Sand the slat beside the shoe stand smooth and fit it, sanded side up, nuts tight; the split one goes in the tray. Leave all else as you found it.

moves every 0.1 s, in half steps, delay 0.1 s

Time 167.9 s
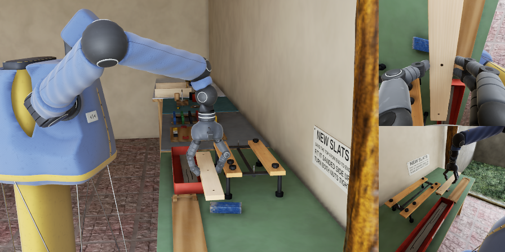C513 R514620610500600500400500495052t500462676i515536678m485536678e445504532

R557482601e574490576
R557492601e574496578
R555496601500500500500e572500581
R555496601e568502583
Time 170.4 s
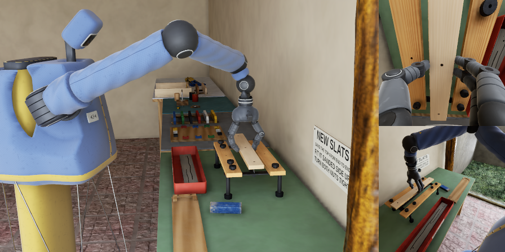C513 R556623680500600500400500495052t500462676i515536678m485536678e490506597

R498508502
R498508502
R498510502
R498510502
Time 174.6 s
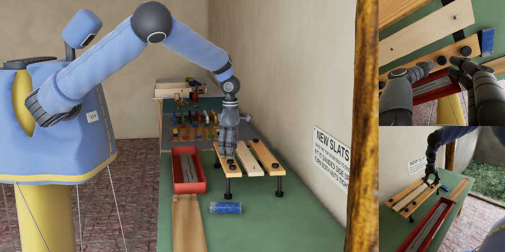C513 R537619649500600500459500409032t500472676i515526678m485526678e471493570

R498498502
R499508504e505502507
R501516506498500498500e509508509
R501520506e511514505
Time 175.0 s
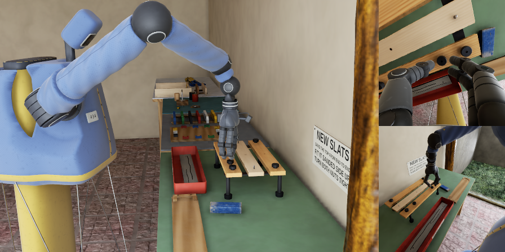C513 R537620649500600500459500409032t500472676i515526678m485526678e471492571

R499520506t500504500i500496500m500496500e512518498
R498520502m500495500e510516497
R498518502t500504500i500495500
Rt500504500i500495500m500495500
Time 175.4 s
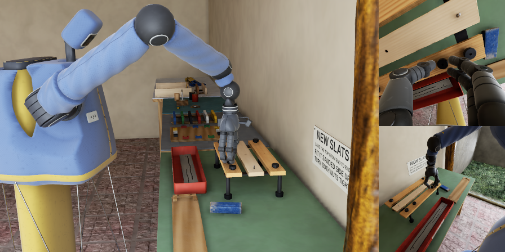C513 R537625649501600500459500409026t500475676i515523678m485523678e473495571

Rt500504500i500496500m500495500
Rt500504500i500495500m500495500
R498498502t500499500i500501500m500499500
Rt500505498i500496498m500497498
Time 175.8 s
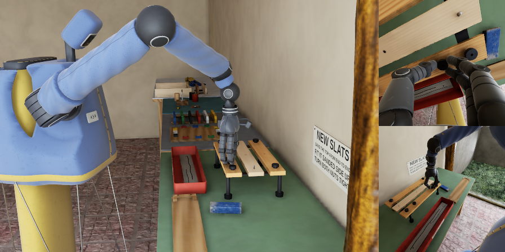C513 R537626650501600500459500409020t500478677i515520678m485519678e474495571

Rt500511496i500493497m500493497
R498496502t500515494i500489496m500490496
R498480502
R502466500502496502500t500513495m500489496
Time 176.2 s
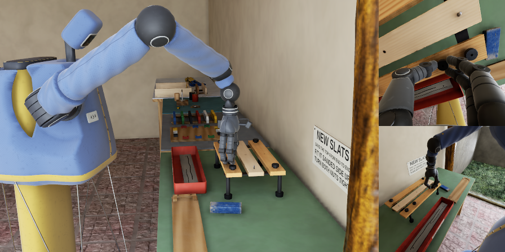C513 R537626649500600500459500409017t500480676i515519677m485518678e474495571

R517468490502470502500
R531480477500444500500
R542490470500426500500e496480517
R544496468500422498500e499480520
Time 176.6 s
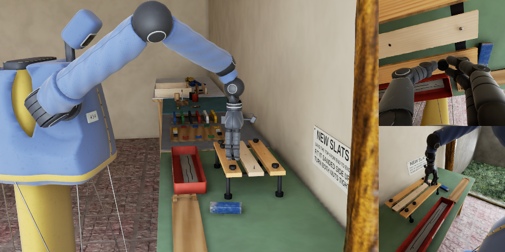C513 R542621646500600500485500401017t500480676i515519677m485518678e472492572

R544498468500420498500
R544496466500420498500
R546496465500418498500
R544498468500422498500
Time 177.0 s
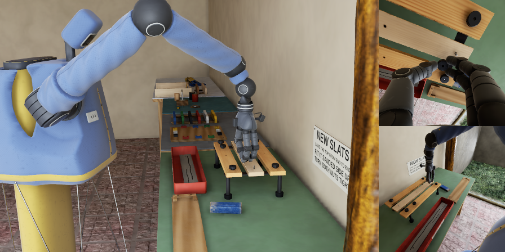C513 R551620638499600500541501409017t500480676i515519677m485518678e471488576

R531504477500442500500
R520508487500464498500
R507506495500482498500
hold
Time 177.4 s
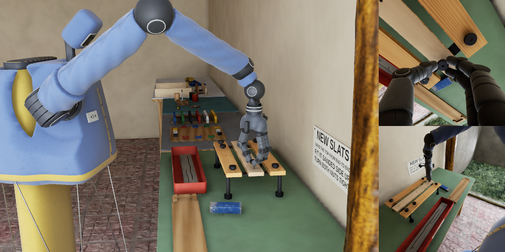C513 R558622634500600501571501430017t500480676i515519677m485518678e472487579

hold
R498496502
hold
R500498500
hold
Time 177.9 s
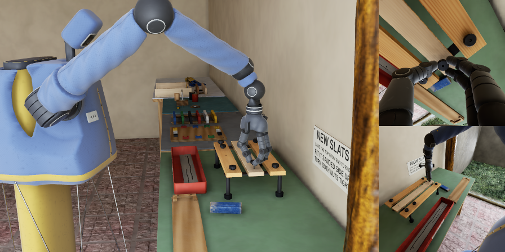C513 R558622634500600501572500431017t500480676i515519677m485518678e472486579

R498504500
R498508500
R498510502
R498508502
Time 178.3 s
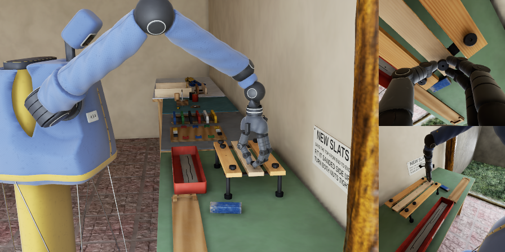C513 R558623633500600501572500431017t500480676i515519677m485518678e472487579

R498508502
hold
hold
hold
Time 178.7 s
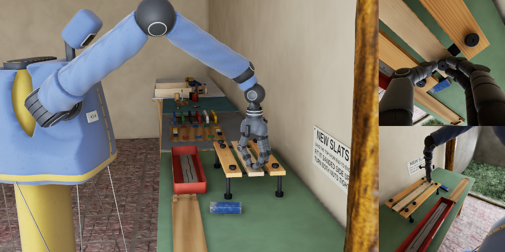C513 R558625633500600501572500431017t500479676i515518677m485518677e473488579

R498496502498538500500e508514497
R501496504498576500500
R501498504500592500500e518562457
R500496502500592500500
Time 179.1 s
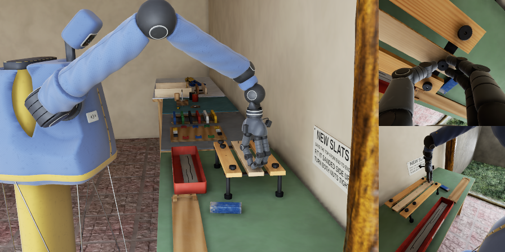C513 R558625633500600500545500411017t500479676i515518677m485518677e474490578

R502498502500594500500
R503496504500596500500
R502496502500594500500
R502496502500594500500
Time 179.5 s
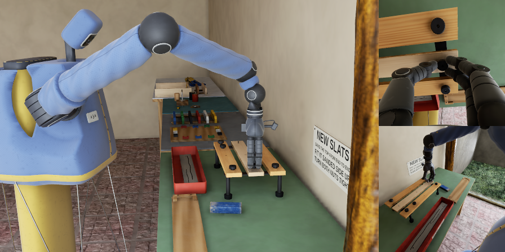C513 R558625633500600500479500402016t500479676i515518677m485518677e476500570

R502496502500594500500e509526491
R502496500500592500500e506514497
R502496500500592500500
R502496500500592500500
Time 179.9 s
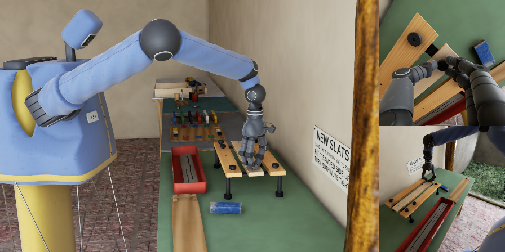C513 R559625633500600500423500436016t500479676i515517677m485518677e477505567

R502496500500594500500
R500496500500594500500e509528491
R500496500500594500500
R500496500500594500500
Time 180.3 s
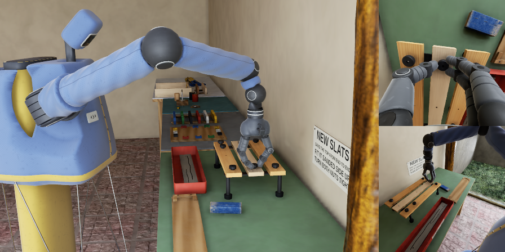C513 R559625633500600500400500498016t500480676i515518677m485519678e478511564

R500496498500592500500e506516497
R500496498498590502500
R498496500498590502500e503496508
R498496500500590500500e499490506
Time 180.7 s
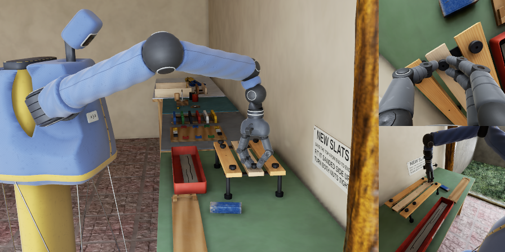C513 R559625632500600500420500559016t500480676i515518677m485519678e479514563

R498496500500590498500
R498496500500590500500e504512497
R498496500500590500500e501494506
R498496502498590500500
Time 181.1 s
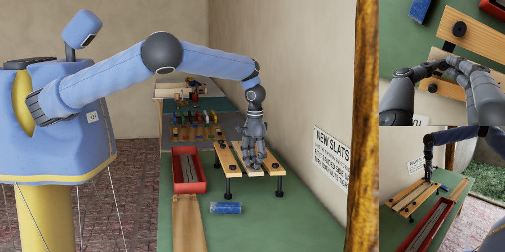C513 R558625632500600500472500596016t500481676i515519677m485519678e478514562

R498496502498590500500e504510499
R498496502500590500500e501494504
R498496502500590500500e501492504
R498496502500592500500
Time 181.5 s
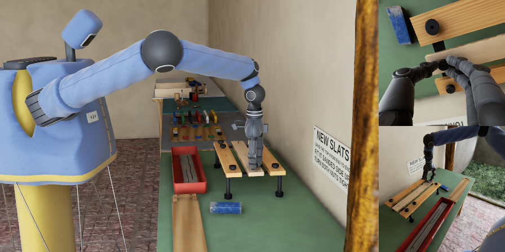C513 R558625632500600500535500594016t500481676i515519678m485519678e478513562

R498496502500594500500e502506500
R498496502500592500500e501492508
R499496504498590500500
R501496504500590500500e506518497
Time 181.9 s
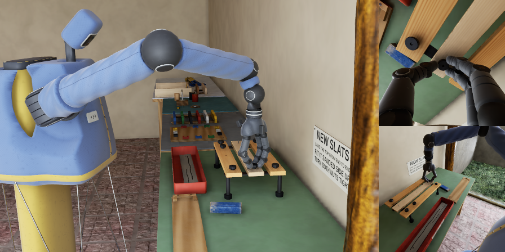C513 R557625633500600500585500552016t500480676i515519677m485519678e478513563

R500496502500590500500t500508497i500493498m500492497e504510499
R498496502500592500500t500502500i500499500m500499500e504508499
R498496502500582500500t500499500i500502500m500502500
R498496502500550500500t500499500i500503500m500503500e502504502
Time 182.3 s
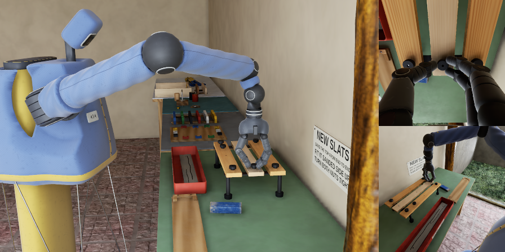C513 R558625633500600500599500490018t500479676i515519678m485519678e478514562

Rt500498499i500504500m500504500
Rt500498499i500503500
hold
Rt500499500m500502500
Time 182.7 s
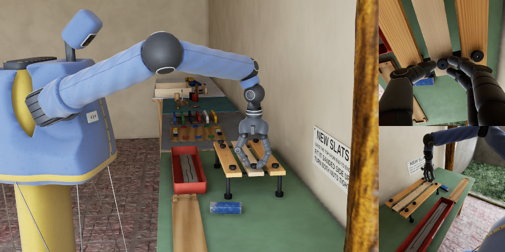C513 R557625633500600500597500476025t500476676i515523678m485523678e478514562

Rt500499501i500501500
R498498502500488500500t500498501i500501500e500484512
R501498504500454500500i500501500m500501500e496454527
R501496504500424500500i500501500
R501494504500410500500e495464523
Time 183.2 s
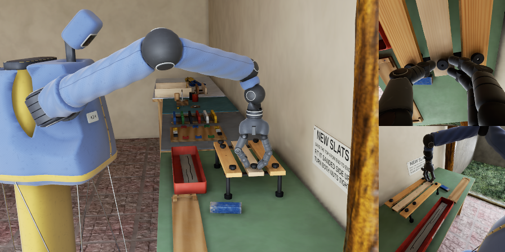C513 R558626633500600500599500489027t500474676i515524678m485524678e478510565

R500498500500410500500e497486510
R500496500500408498500
R498498502500406498500
R498496502500406500500
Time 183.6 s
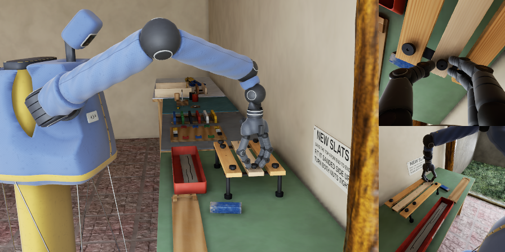C513 R558625633500600500586500551028t500474676i515525678m485525678e477504568

R499498504500406500500e497474521
R501496504500406500500
R498496502500406498500
R498498502500406498500e497476521
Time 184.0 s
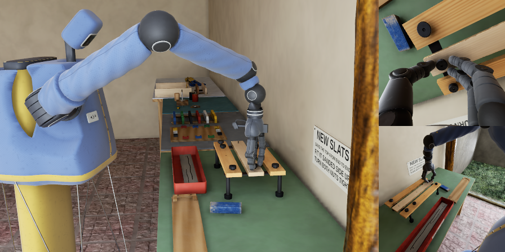C513 R558625633500600500534500594028t500474677i515525678m485525678e476498572

R498496500500408500500
R498496502500406500500e496472529
R498498502500406500500
R499498504500406498500e496472529
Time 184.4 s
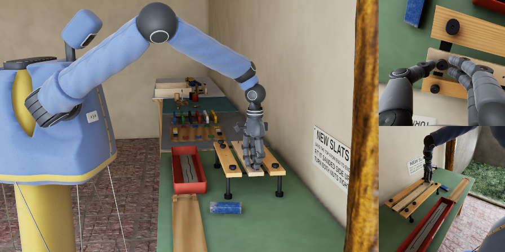C513 R558625633500600500468500595028t500474677i515525678m485525678e474492576

R499496504500406498500
R498496502500406500500
R498498502500406500500e497476533
R500498502502406500500
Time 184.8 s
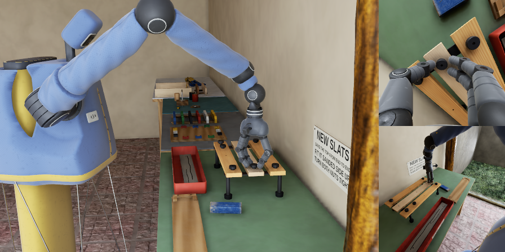C513 R558625633500600500416500554028t500474677i515525678m485525678e473486582

R498496502502406498500
R498496502500406498500e497476537
R496496503500406498500
R497498505500406500500
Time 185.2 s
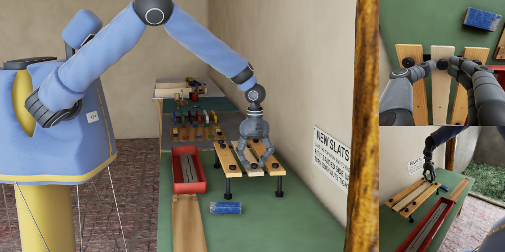C513 R558625633500600500401500489028t500474677i515525678m485525678e471480589

R498498502500408500500e501490524
R498498502500406500500e504500512
R498496502500406500500e504504499
R498496500500406500500e504506497
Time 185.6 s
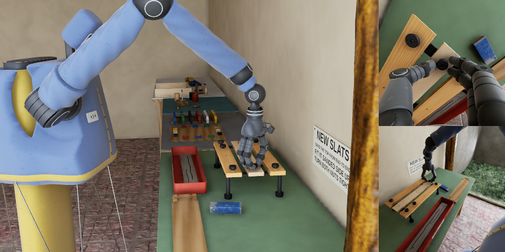C513 R558625633500600500429500429028t500474677i515525678m485525678e470476595

R498498502500406498500e504506499
R498498502500406498500e504506499
R496496503500406500500e506506499
R496498503500406500500e506508499
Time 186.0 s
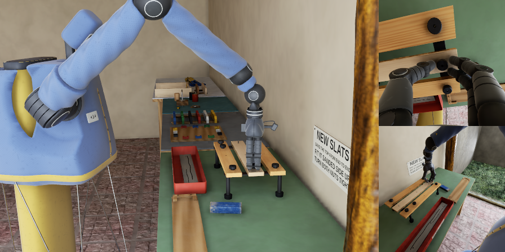C513 R558625633500600500489500401028t500474677i515525678m485525678e470476595

R499500504500406500500t500505500i500495500m500495500e506508499
R498500502500406500500e506508499
R498498502500414500500t500505500e506506499
R496498503500448500500t500499500i500495500m500495500
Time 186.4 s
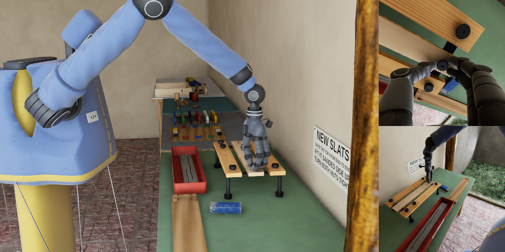C513 R558625633500600500554500416023t500477677i515522678m485522678e470476595

R498498502500482500500t500499500i500495500m500501500
R498498502t500502500i500499500m500499500
R498498502500500500500t500508497i500496498m500496498
Rt500512496i500493497m500492497
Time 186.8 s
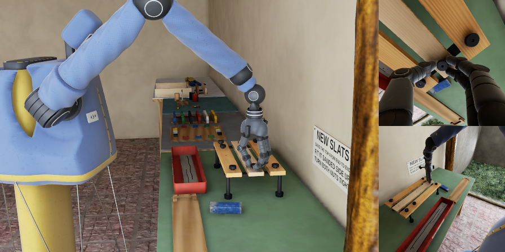C513 R558626633500600500572500431020t500477677i515519678m485520678e470476595

R498496502500508500500t500507498i500495498m500495499e508516485
R499496504500542500500t500507498i500494498m500495499e516548439
R501496504500574500500t500509497i500493498m500493498e526588399
R500498502500592500500t500510496i500492497m500491497e531610391
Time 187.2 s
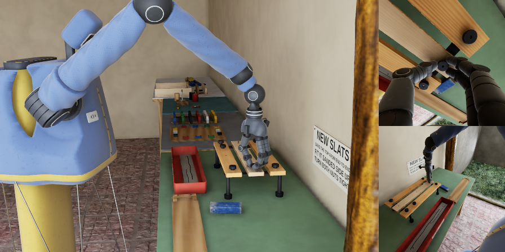C513 R558626633500600500558500418018t500479676i515519678m485520678e471479590

R500496502500596500500t500511495i500491496m500490496e525592422
R500496502500596500500t500513495i500490496m500490496
R500496502498594500500t500514494
R500494502498594502500
